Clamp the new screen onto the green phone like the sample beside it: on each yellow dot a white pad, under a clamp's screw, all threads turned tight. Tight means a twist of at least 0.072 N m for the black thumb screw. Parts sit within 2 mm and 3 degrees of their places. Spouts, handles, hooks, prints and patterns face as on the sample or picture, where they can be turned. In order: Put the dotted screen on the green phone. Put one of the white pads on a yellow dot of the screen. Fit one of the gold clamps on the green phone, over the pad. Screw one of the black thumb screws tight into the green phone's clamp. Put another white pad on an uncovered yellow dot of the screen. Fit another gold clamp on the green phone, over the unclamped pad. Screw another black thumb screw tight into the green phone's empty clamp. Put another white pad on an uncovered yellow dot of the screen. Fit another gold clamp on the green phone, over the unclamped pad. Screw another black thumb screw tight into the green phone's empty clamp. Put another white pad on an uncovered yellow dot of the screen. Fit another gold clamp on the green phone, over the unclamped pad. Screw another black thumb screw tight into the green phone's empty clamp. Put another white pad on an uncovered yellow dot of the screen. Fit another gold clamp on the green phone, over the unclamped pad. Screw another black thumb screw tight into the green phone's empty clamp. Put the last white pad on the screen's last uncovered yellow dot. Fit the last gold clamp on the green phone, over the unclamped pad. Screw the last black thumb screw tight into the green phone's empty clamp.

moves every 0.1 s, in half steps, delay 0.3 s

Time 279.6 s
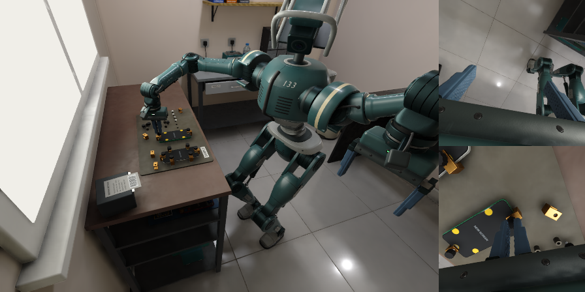C538 R432650463503600502401503487008e467583525 L582584322500600500446500584110e647541357

R500500500496376499500e498492499
R500500500496378499500
R500500500496378499500
R500500500497380497500
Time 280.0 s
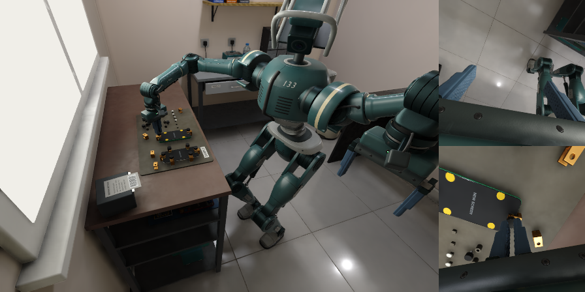C538 R432650463504600502448504415008e467584525 L582584322500600500446500584110e647541357

R500500500498394499500
R500502500498416499500
R503512503498450499500
R503520505500488500500
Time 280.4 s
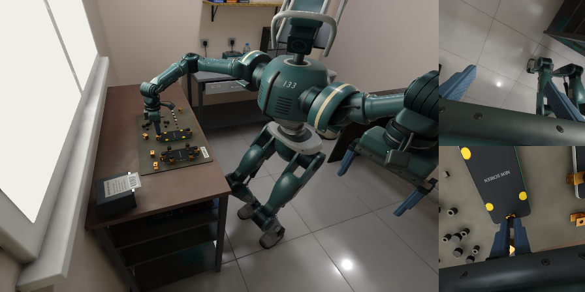C538 R432649463504600502534501406008e467584525 L582584322500600500446500584110e647541357

R503522505502530501500
R504528508503564500500
R504528508504596498500
R505530507504614498500e500504500
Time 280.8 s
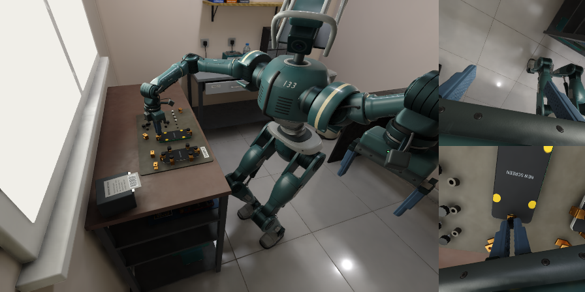C538 R432650463503600502567499426008e468584526 L582584322500600500446500584110e647541357

R505530507505624497500e498500496
R505530507505626497500e500508497
R505530507505626497500e500508500
R505530507507626498500e500508497
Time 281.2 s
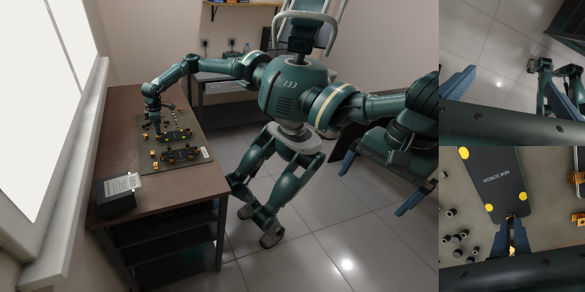C538 R432650463502600501512501401008e468584526 L583584322500600500446500584110e647541357

R505530507507626498500
R505530507505626497500
R505530507504626498500
R503530505505626497500
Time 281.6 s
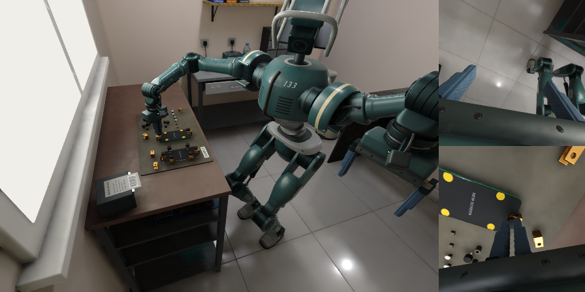C538 R432650463502600501430502429008e468584526 L583584322500600500446499584110e647541357

R503530505505624497500
R503530505505626497500e500506497
R503530505507626498500e498502493
R503530505507626498500
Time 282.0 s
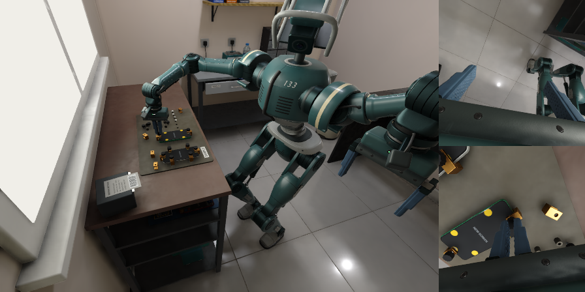C538 R432650463501600501401501511008e468584527 L583584322500600500446500584110e647541357

R502530507504624498500
R502530507504624498500
R502530507507626498500
R502530507507626498500
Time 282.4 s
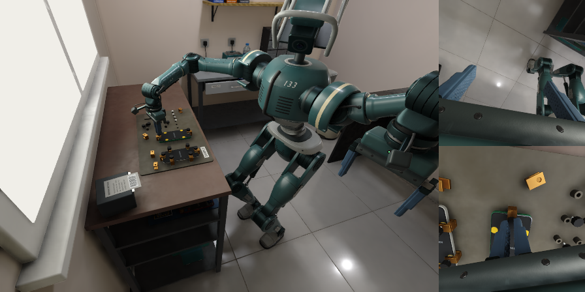C538 R432650463502600502447499585008e468584526 L583584322500600500446499584110e647541357

R502530507506626499500
R502530507506626499500e498502496
R502530507505626497500
R502530507505622497500
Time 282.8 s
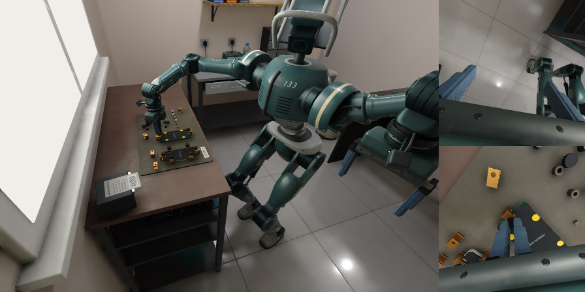C538 R432650463502600502532498595008e468585526 L583584322500600500446500584110e647541357

R504530508505608497500
R502526507505588497500
R502512504505552497500
R500498500505514497500
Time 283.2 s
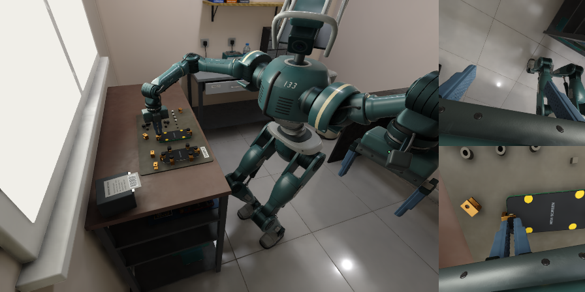C538 R432650463502600501594498535008e468584526 L583584322500600500446500584110e647541357

R498496499503464497500
R500496500500426497500
R502498501497406497500
R500500500497408497500
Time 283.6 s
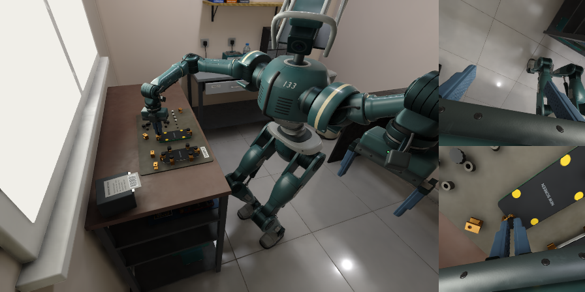C538 R432650463503600503600497497008e467584526 L582584322500600500446500584110e647541357

R498500499498440499500
Re498490496
R500500500
R500500500500500500500
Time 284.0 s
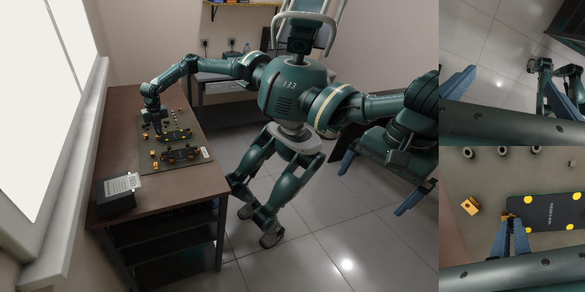C538 R432650463504600503584495554008e467585525 L582584322500600500446500584110e647541357

hold
hold
R500500500500500500517
hold
hold
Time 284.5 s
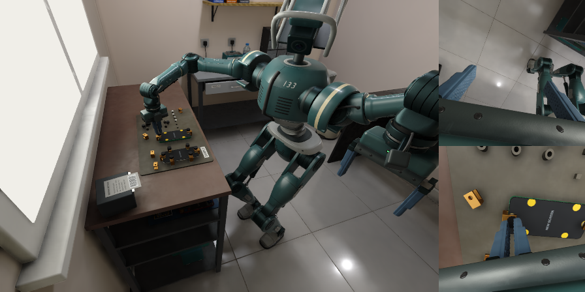C538 R432650463504600503578495562008e467583525 L582584322500600500446500584110e647541357

hold
R500502500
R502506501499500502500
R502510501496500505500
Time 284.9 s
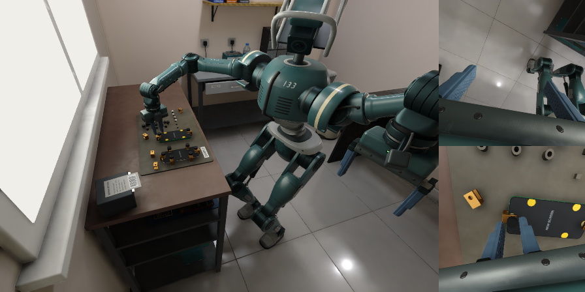C538 R432650463504600503578495562025e467583525 L582584322500600500446500584110e647541357

R500510503496500505500
R499512502499500504500
R500510500
hold
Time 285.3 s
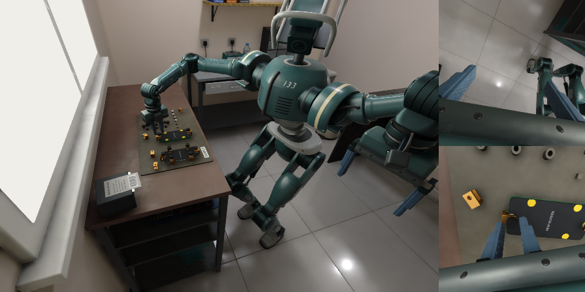C538 R432651463502600502578497562025e468584526 L582584322500600500446500584110e647541357

hold
R500500500500500500483
hold
hold
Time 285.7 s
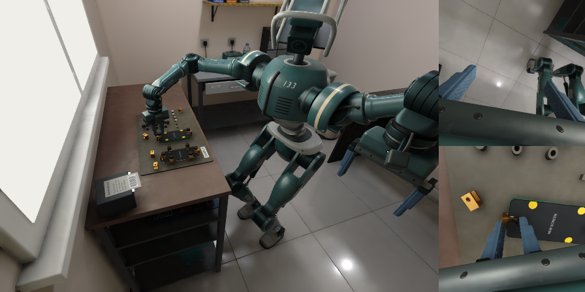C538 R432652463500600502578499562025e468584526 L582584322500600500446500584110e647541357

hold
hold
hold
R500500500500506500500
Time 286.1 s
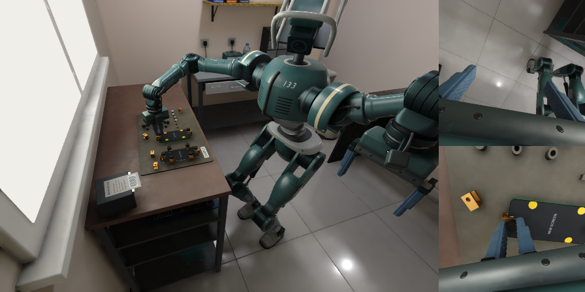C538 R432652463501600502578499562016e468584526 L582584322500600500446500584110e647541357

R500500500500510500500
R500502500500508500500
R500502500500504500510
R500500500500500500508
hold
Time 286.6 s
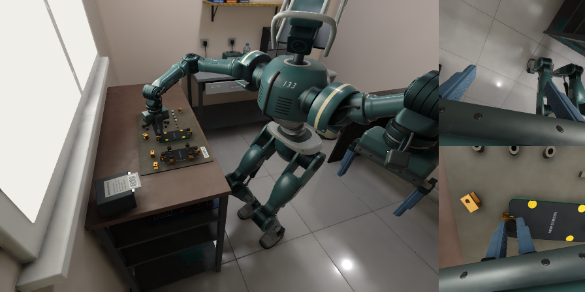C538 R432652463501600502581499559016e468584526 L582584322500600500446500584110e647541357

R500500500
hold
R500496500
R500492500
R498488499500500497500
R498488499501500496500
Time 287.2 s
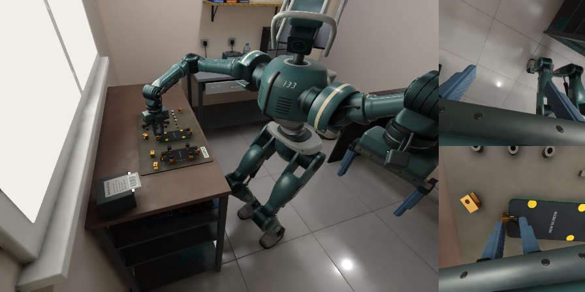C538 R432652463501600502581499559024e468584526 L582584322500600500446500584110e647541357

R501492498
R501496498503500497485
R500498500
hold
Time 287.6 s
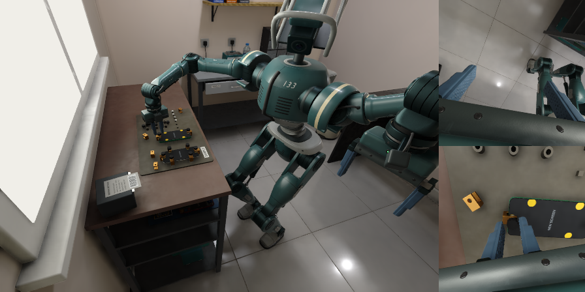C538 R432650463502600502581497558024e468584526 L582584322500600500446500584110e647541357

hold
hold
hold
hold
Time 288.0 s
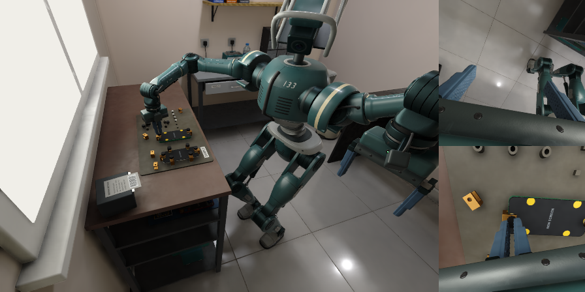C538 R432650463504600503581495558008e467584525 L582584322500600500446500584110e647541357

R500500500498470499500
R500500500498436499500
R500500500498408499500
R500500500497394497500
R500500500497386497500
R500502500497382497500
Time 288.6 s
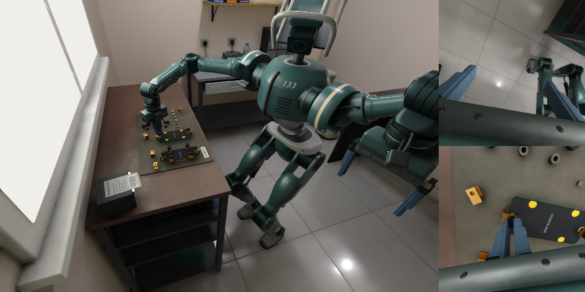C538 R432650463504600503566495575008e467584525 L582584322500600500446500584110e647541357

R500500500496382499500e498494499
R500500500494382498500
R500500500495384496500
R500500500497382497500
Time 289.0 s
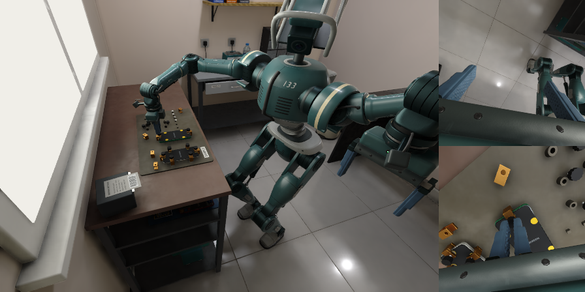C538 R432650463504600504492497600008e467584525 L582584322500600500446500584110e647541357

R500500500496382499500
R502500501496382499500
R500500500497384497500
R500500500497384497500e498496496
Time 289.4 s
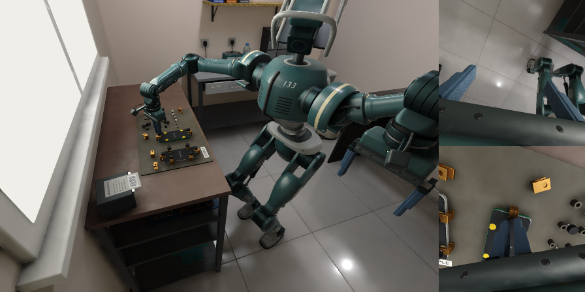C538 R432650463504600503419501559008e467584525 L582584322500600500446500584110e647541357

R500500500497384497500
R500500500495384496500
R500500500495384496500
R500500500496384499500
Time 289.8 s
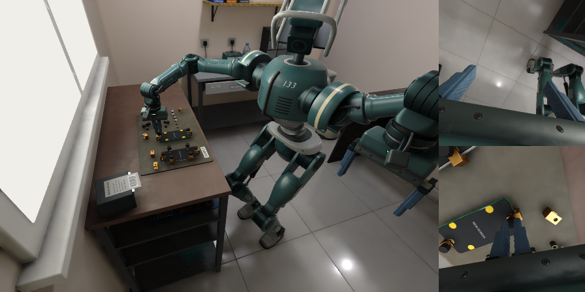C538 R432650463504600503403504477008e467584525 L582584322500600500446500584110e647541357

R500500500496384499500
R500500500497384497500e500492500
R500500500497382497500
R500500500497386497500
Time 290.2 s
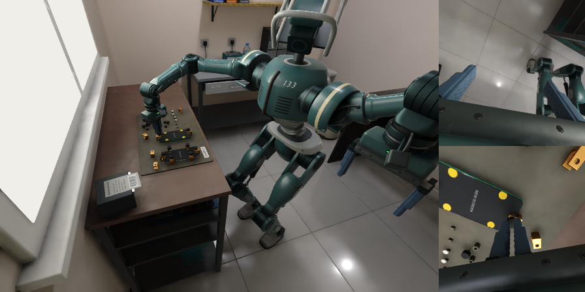C538 R432650463504600503453504412008e467585525 L582584322500600500446500584110e647541357

R500500500497400497500
R500502500497420497500
R500516503498452499500
R503528505
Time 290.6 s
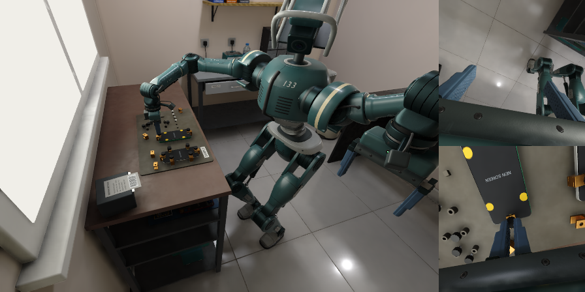C538 R432650463504600503535501406008e467584525 L582584322500600500446500584110e647541357

R504536508
R505544509501506498500
R505546509503534497500
R505546509505566497500
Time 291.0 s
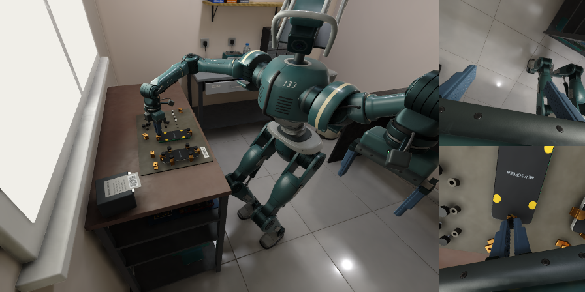C538 R432650463503600502568499426008e467585525 L582584322500600500446500584110e647541357

R505546509507596495500
R505546509507614495500e500510497
R505546509505622497500
R505546509507626498500
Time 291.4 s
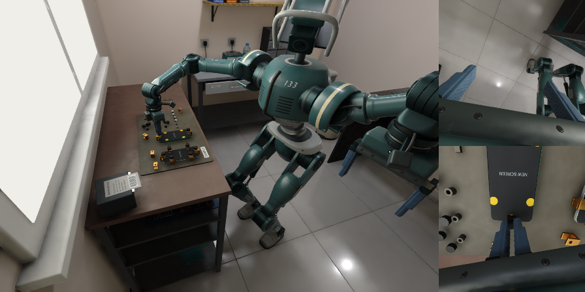C538 R432651463502600501549500413008e468585526 L583584322500600500446499584110e647541357

R505546509508626496500
R505546509507626495500
R505546509505626497500
R505546509507626498500e500510497
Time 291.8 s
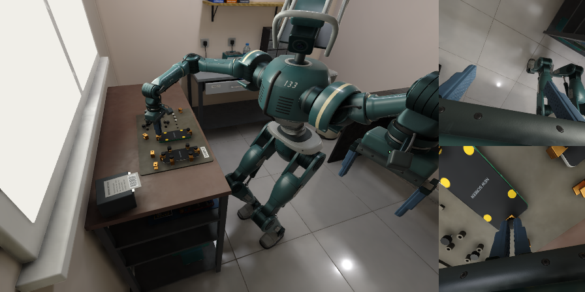C538 R432651463501600501467501405008e468585526 L583584322500600500446499584110e647541357

R505546509508626496500e498506493
R505546509508626496500
R505546509507626495500
R505546509505626497500
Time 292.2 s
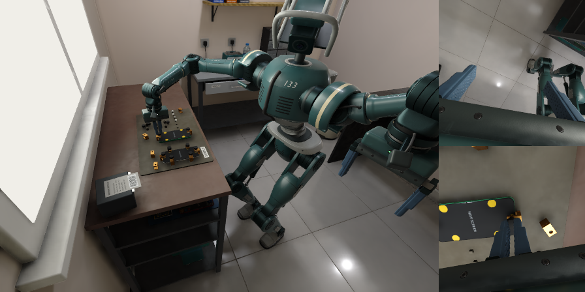C538 R432651463501600501406501467008e468585526 L583584322500600500446499584110e647541357

R505546509507624498500
R505548509508624496500
R505548509508624496500
R505548509507626498500
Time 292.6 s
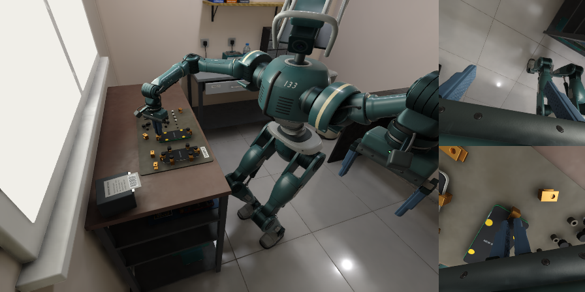C538 R432651463502600501415501553008e468585526 L583584322500600500446499584110e647541357

R505548509507626498500e500510497
R505548509505628497500e500510497
R505548509507628498500e500510497
R505548509507626498500
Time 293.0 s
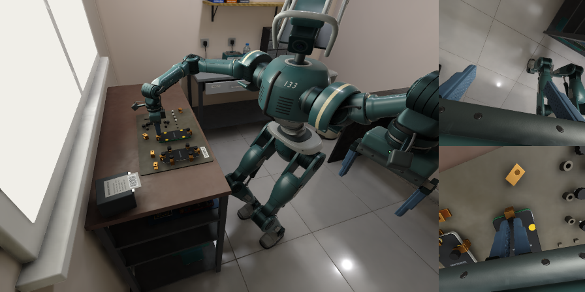C538 R432651463501600502488499599008e468586526 L583584322500600500446499584110e647541357

R505548509508626496500
R505548509507624495500
R505548509505610497500
R505548509505588497500
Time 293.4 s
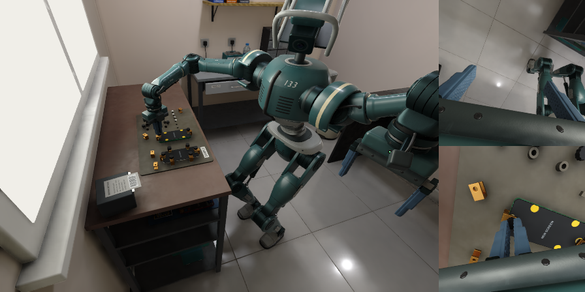C538 R432651463501600502570498571008e468585526 L583584322500600500446499584110e647541357

R505548509505552497500
hold
hold
R505548509504504495500
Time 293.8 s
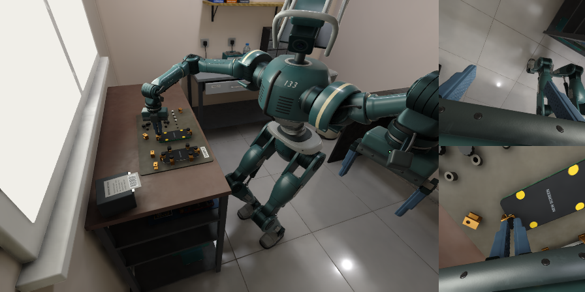C538 R432651463502600501600498503008e468586526 L583584322500600500446499584110e647541357

hold
hold
hold
R503522505
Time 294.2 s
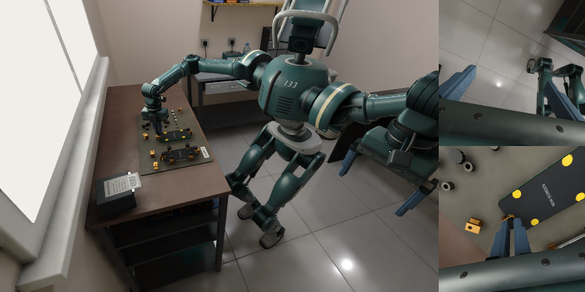C538 R432651463502600501600498495008e468586526 L583584322500600500446499584110e647541357

R502500501
R503492505503500497500
R503488515501498498500
R511490540500490500500
R518496566499484502513
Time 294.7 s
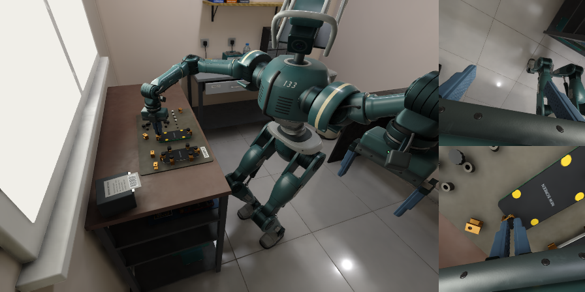C538 R432650463503600503600497494008e468586526 L582584322500600500446500584110e647541357

R525500593499478502500
R530500609499474502500
R533502615499470502500
R531506613497470500500
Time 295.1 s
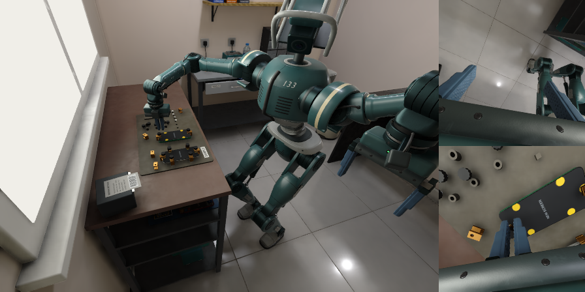C538 R434648471503600503600497501009e470585533 L582584322500600500446500584110e647541357

R527516600499474502500
R522526580499480502500
R515524551500488500500
R507516526500494500500
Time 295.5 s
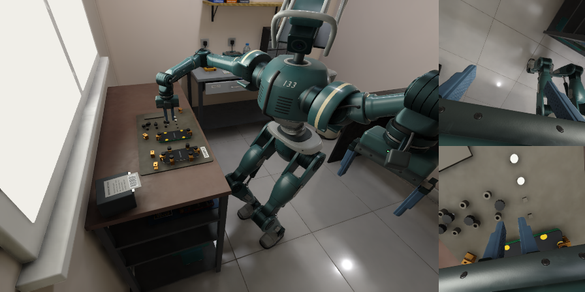C538 R441648494501600502598498522021e483584554 L582584322500600500446500584110e647541357

R502508510
hold
hold
hold
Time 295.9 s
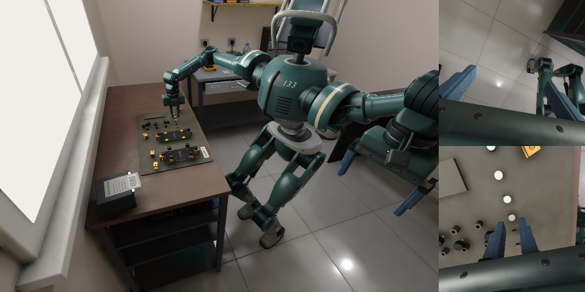C538 R445653507501600501595499532021e492583562 L582584322500600500446500584110e647541357

hold
hold
R498500499
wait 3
R500506500
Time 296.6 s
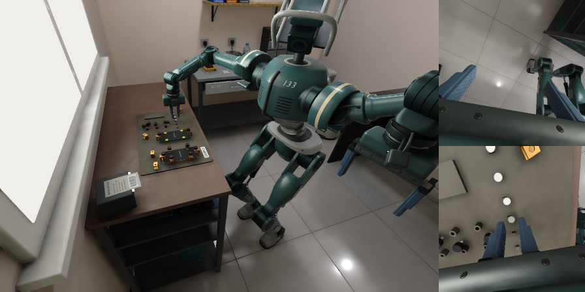C538 R445653507500600501595499532021e492583562 L582584322500600500446500584110e647541357

R500512500
R500518500
R500520500
R500518500
R500512500
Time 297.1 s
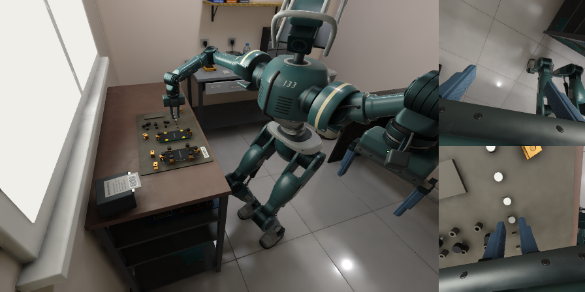C538 R445654507500600501595499532021e492583562 L582584322500600500446500584110e647541357

R500508500
hold
R500502500
R500502500500500500487
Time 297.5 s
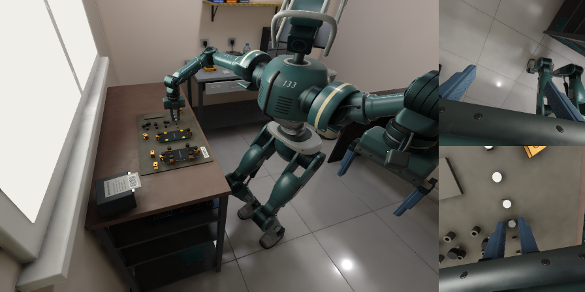C538 R445657507500600501595499532021e491584562 L582584322500600500446500584110e647541357

hold
R500500500
hold
hold
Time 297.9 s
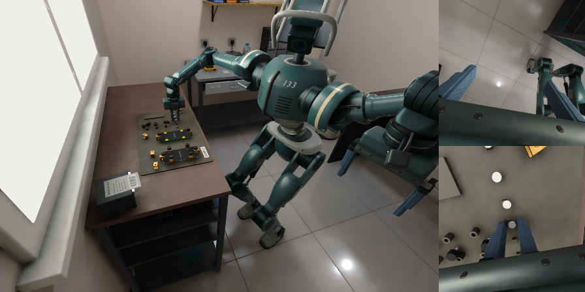C538 R445658507500600501595499532015e491584562 L582584322500600500446500584110e647541357

hold
R504490495
R509480486
R516474461
R526476436
R536484411e459500459
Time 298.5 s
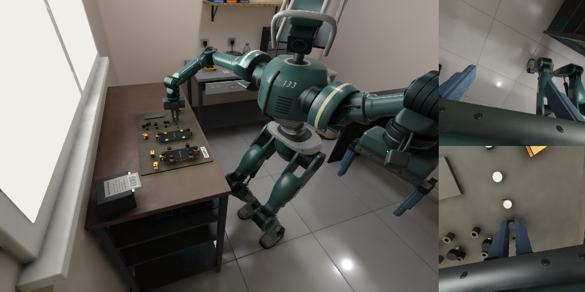C538 R445658506500600501595499532011e491584562 L582584322500600500446500584110e647541357

R542494398e449500443
R544500392
R546502393
R541504405
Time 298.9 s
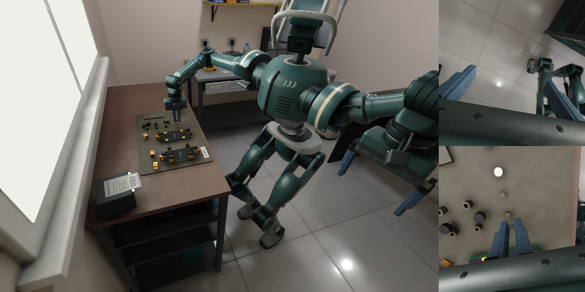C538 R450653494500600501595499532011e486584557 L582584322500600500446500584110e647541357

R532506423
R520506450
R510504475
hold
